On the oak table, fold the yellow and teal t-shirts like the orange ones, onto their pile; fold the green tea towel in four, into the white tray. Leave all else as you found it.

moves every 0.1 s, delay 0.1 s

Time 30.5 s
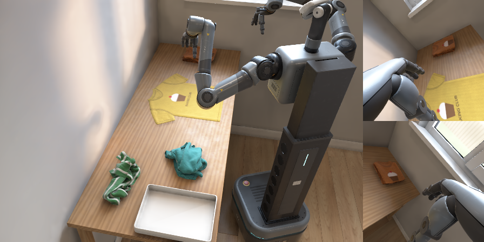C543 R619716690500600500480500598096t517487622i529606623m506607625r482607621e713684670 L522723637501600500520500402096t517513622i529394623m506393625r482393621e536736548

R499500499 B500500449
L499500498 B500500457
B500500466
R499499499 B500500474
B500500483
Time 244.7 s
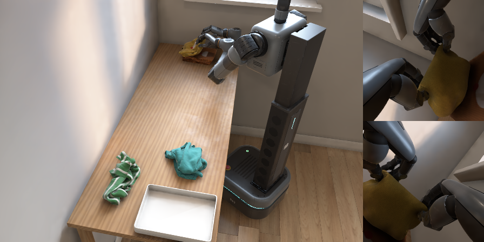C543 R546777773425564518436424505003t517543621i525562625m506562626r487555621e670763718 L538776745425564518536562430003t516458621i525440624m506438625r487446621e558761633

R512512496500501497500 L512512497500501497500
R512512497499501497500 L511512497499500497500
R512511497499500497500 L511511497499500497500
R512512497499500497500 L511512497499500497500
R511512497499500496500 L512512497499500496500
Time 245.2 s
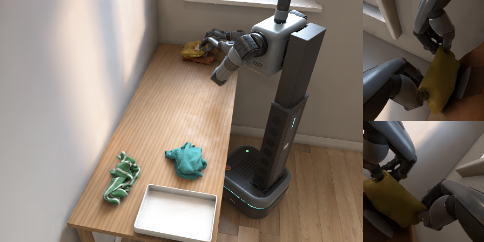C543 R553783772429568518432427506003t517543621i525562625m506562625r487555621e675763717 L544782744429568518539559430003t516458621i525440624m506438625r487446621e561763632

R511512498499500496500 L512512498499500496500
R510511497499500497500 L511511498499500496500
R507507498499500498500 L506507498
hold
Rt505528485
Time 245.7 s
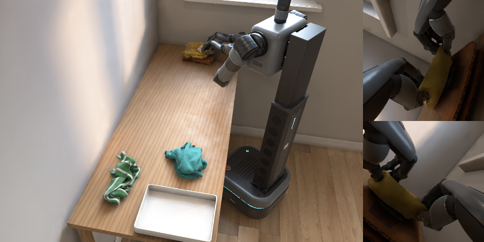C543 R558788771432572517428431508003t517543621i525562625m506562625r487555621e680762716 L549787743433572517542556429003t516458621i525440624m506438625r487446621e564764631

hold
hold
hold
L501499500
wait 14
R503501499500500499500 L503501499
R506503498 L505503498499500499500
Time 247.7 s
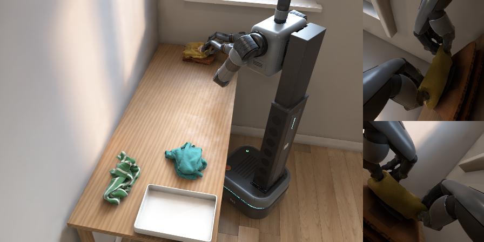C543 R558788771433572517428431508003t517543621i525562625m506562625r487555621e681762717 L549787743433572517542556429003t516458621i525440624m506438625r487446621e565765631

R507504498500500498500 L506504497499500498500
R506504498 L506504498
R506505498500500498500 L506505498500501499500
R506505498 L506505498500501498500
hold
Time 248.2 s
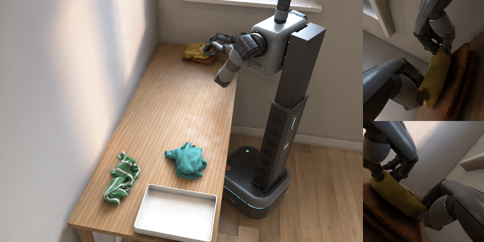C543 R561790770435574517426433508003t517542621i525562625m506562625r487555621e683761716 L552789742434573517543555428003t516458621i525440624m506438625r487446621e566765631

hold
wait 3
Rt504527486 Lt505473486i498520492
Rt503516493i499487495m500493497r500504500 Lt504484493i499512496m500507497r500496500
Rt501495500i500500499m500502499r499511500 Lt502504500i500499499m500497499r499492500
Rt500482502i501508500m500508499r499510499 Lt501517502i501490500m500491499r499487500
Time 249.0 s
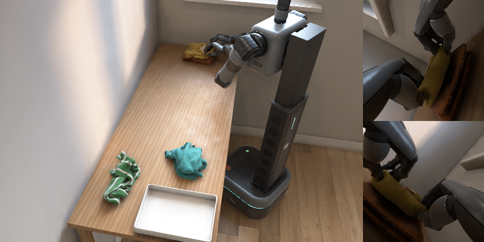C543 R562791769435574517426433508003t517542622i525561625m506562625r487556621e684761716 L553790742435574517543554428003t516459621i525440625m506438625r487445621e566765630

Rt500480502i501510500m500509499r499512500 Lt501519502i501489500m500491499r499491499
Rt500482501i501509500 Lt500518501i501490500m500493500r499491500
R500500500t500493500i500504500m500503500 Lt500507500i500497500m500498500
Ri500501500 Lt500501500
Ri500499500m500499500 Lt500498500
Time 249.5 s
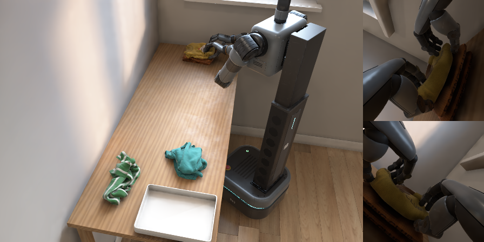C543 R562791769435574517426433508032t517523623i526571625m506571624r485571621e684761716 L553790742435574517543554428034t517479623i526429624m506429624r485429621e566765630

Rt500499501 Lt500495500r500504500
Rt500500501m500501500r500498500 Lt500491499i500502500m500501500
Rt500504500i500498500m500499500r500495500 Lt501488498i500504499m500502500
Rt500509498i500496499m500498499 Li500504499
Rt500507499m500497500r500496500 Lt500497500m500502500r500502500
Rt500502500i500498500m500499500 Lt499502501i500500501
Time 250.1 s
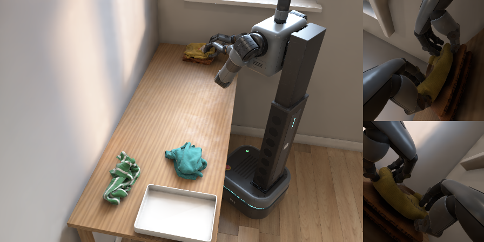C543 R562791770435574517426433508026t517527623i526569624m506570624r486567621e684761716 L553790742435574517543554428020t518467622i525432624m506431624r486433621e566765630

Rt500498501i500500501 Lt499504501r500502500
Rr500498500 Lr500502500
Rm500499500 Lm500501500r500502500
Rr500498500
R504500499499500499500 L504500499t500501501
R510499497499500497500r500499500 L510500497499500498500
R515498495499501496500 L515499495499500496500
